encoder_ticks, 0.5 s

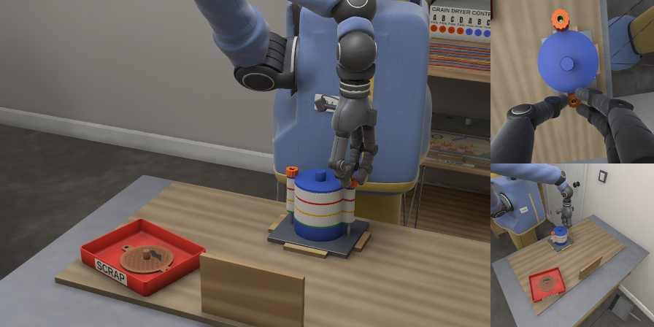R joints 141 17 -115 120 -58 37 40, 575 34 169, 1 0 -100, -89 46 -1, 11, tips 0 -18 176, 15 14 177, -15 18 178. Torso joints 448. Base. Camera 2094 104 874, -90 -17 -41, -18 98 -1
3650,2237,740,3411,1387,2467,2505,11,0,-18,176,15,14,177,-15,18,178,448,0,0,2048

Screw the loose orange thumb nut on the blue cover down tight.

3633,2241,759,3406,1362,2469,2682,0,0,8,164,15,1,171,-15,-5,168,448,0,0,2048
